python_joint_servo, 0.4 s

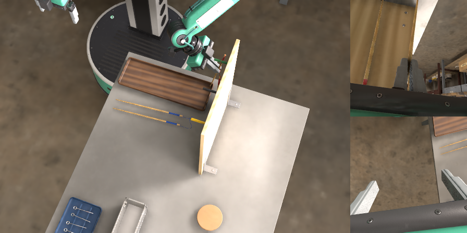R joints 130 10 -95 83 -52 98 -106, 499 46 423, 0 0 -100, 0 100 0, 110. L joints -3 120 -6 131 79 -93 136, 375 552 203, -5 65 -76, -100 -7 1, 5. Torso joints 579. Camera 1182 790 1759, -34 -18 -92, -40 92 -3
right.servo_j([2.263, 0.179, -1.650, 1.444, -0.901, 1.702, -1.859])
right.gripper.move(0.110)
left.servo_j([-0.046, 2.092, -0.103, 2.289, 1.371, -1.630, 2.370])
left.gripper.move(0.005)
torso.move(0.579)

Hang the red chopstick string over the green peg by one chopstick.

right.servo_j([2.264, 0.179, -1.650, 1.446, -0.900, 1.702, -1.857])
left.servo_j([-0.309, 2.129, -0.005, 2.232, 1.225, -1.633, 2.474])
left.gripper.move(0.000)
